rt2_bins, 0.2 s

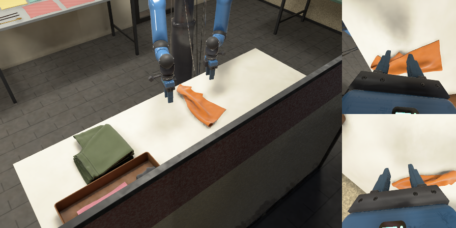R 603 -234 193, 14 2 -99, -98 -12 -14, 50. L 377 70 142, 6 0 -100, 99 13 6, 45. Base. Camera 1816 -439 1246, -71 13 -69, 18 98 0

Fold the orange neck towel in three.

0 128 128 128 128 128 128 120 131 131 128 128 128 128 133 128 128 128
